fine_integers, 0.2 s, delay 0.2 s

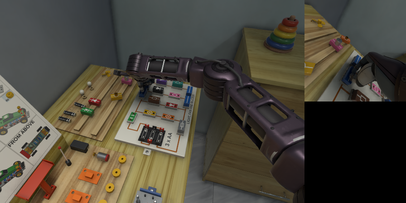R 418 -655 54, -1 0 -100, -15 -99 0, 0, tips 13 32 101, 14 45 102, 5 36 61, -8 34 54, -18 33 49. Base. Camera 324 -57 568, 7 -71 -70, -99 -11 2
41767,-65481,5355,-31309,2351,93,0,1338,3168,10137,1421,4533,10171,542,3641,6128,-833,3372,5430,-1803,3289,4944,0,0,0

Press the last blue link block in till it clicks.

41692,-64895,3813,-31305,2353,79,1822,1219,1700,10548,1171,6199,10641,546,3642,6203,-833,3382,5557,-1794,3290,5038,2,2,0
